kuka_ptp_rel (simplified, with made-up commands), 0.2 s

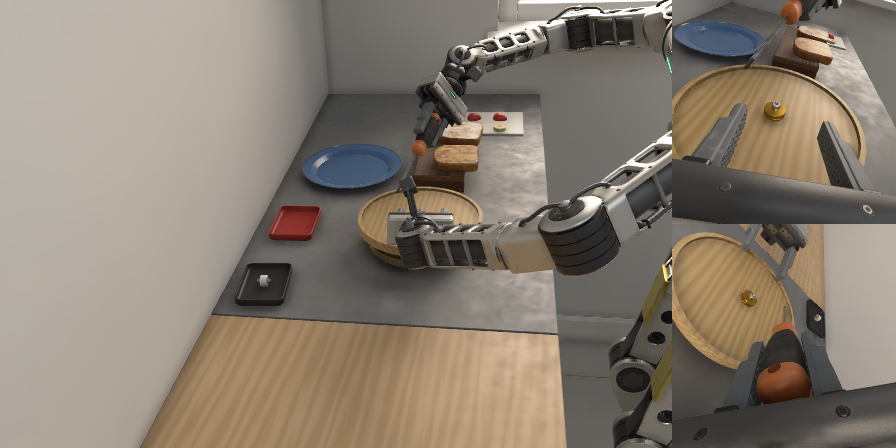R joints 67 49 -76 85 -45 44 -136, 537 -103 1027, 22 89 -41, 49 26 83, 33. L joints 67 46 -93 76 -13 48 -107, 513 100 959, 12 -95 -27, -99 -13 -1, 67. Torso joints 462. Base. Camera 299 1350 1686, 25 -83 -50, -97 -25 -7

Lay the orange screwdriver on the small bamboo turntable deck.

R: PTP_REL {A1 -10.12, A2 2.96, A3 3.67, A4 5.48, A5 8.09, A6 -11.49, A7 1.80}
R: GRIP(23.0)
L: PTP_REL {A1 15.45, A2 -3.67, A3 -12.52, A4 4.77, A5 -14.20, A6 -5.57, A7 17.57}
L: GRIP(60.6)
